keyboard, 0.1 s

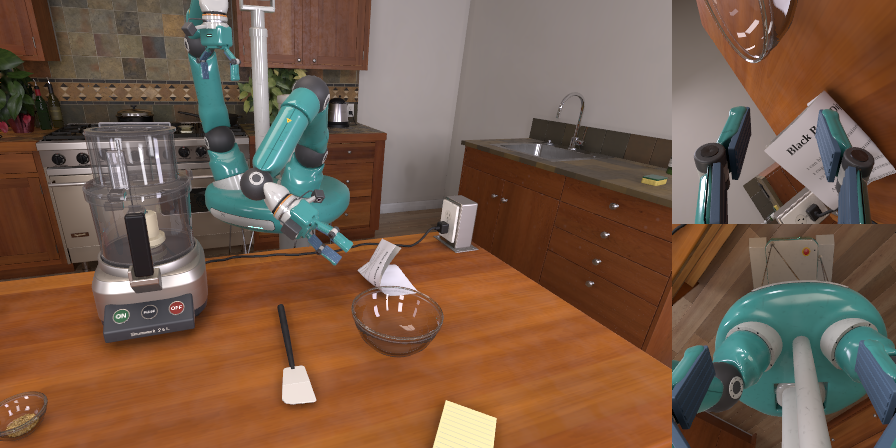R -322 41 1152, 0 100 0, -90 0 44, 96. L 18 369 762, 79 55 -27, -37 78 49, 48. Camera 493, 1 37 93, 100 -3 0

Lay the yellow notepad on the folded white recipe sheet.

L> a7 f1 s9 i3 e6 l3
